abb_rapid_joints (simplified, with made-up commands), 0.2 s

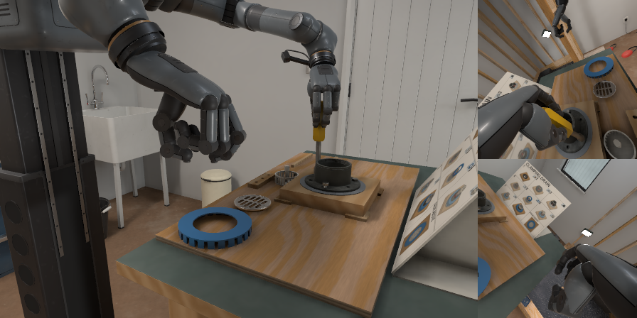R joints 80 86 -99 123 -132 41 -112, 481 -203 204, 1 0 -100, 99 16 1, 9, tips 17 29 107, 25 64 109, 6 44 75, -13 40 67. L joints 33 80 -47 109 104 -47 -43, 524 273 192, 1 0 -100, -41 91 0, 19, tips 17 -29 123, 25 -64 124, 6 -67 124, -13 -41 58. Torso joints 859. Base. Camera 690 -535 319, -41 87 -27, 91 42 0
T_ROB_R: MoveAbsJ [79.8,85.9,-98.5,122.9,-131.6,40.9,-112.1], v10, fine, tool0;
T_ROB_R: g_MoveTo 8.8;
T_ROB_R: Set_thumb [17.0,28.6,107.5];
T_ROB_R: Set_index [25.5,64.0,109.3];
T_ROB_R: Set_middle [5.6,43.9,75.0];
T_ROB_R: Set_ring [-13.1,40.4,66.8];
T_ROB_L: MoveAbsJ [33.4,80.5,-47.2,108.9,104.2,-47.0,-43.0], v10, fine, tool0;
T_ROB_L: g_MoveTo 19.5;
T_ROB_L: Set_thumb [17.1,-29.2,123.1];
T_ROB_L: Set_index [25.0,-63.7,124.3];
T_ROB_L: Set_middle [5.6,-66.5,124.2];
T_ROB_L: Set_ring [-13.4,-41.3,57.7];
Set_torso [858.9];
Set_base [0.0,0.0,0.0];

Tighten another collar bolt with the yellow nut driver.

T_ROB_R: MoveAbsJ [79.8,86.0,-98.6,122.8,-131.4,40.8,-112.2], v10, fine, tool0;
T_ROB_R: g_MoveTo 8.9;
T_ROB_R: Set_thumb [16.9,28.6,107.4];
T_ROB_R: Set_index [25.6,64.1,109.5];
T_ROB_R: Set_middle [5.6,43.9,75.1];
T_ROB_R: Set_ring [-13.2,40.4,66.9];
T_ROB_L: MoveAbsJ [38.4,71.9,-45.4,96.8,112.8,-67.6,-70.8], v300, fine, tool0;
T_ROB_L: g_MoveTo 4.6;
T_ROB_L: Set_thumb [18.3,-51.7,115.6];
T_ROB_L: Set_index [24.0,-52.3,120.8];
T_ROB_L: Set_middle [5.6,-52.5,118.7];
T_ROB_L: Set_ring [-13.3,-41.5,57.1];
Set_base [0.1,0.0,0.0];
